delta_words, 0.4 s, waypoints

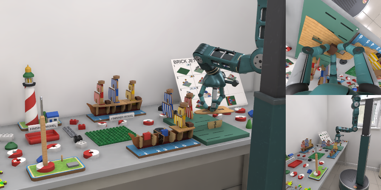R 293 450 1542, -5 100 3, -88 -3 -47, 26, tips 0 -20 152, 19 11 152, -20 11 152. Base. Camera 1342, 0 25 97, 100 -1 0

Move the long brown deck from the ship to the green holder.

R right 18 down 49 near 26 tipnear 2 cw 7 tipright 2 close 15t500504499i491497497m509496496 B500500500
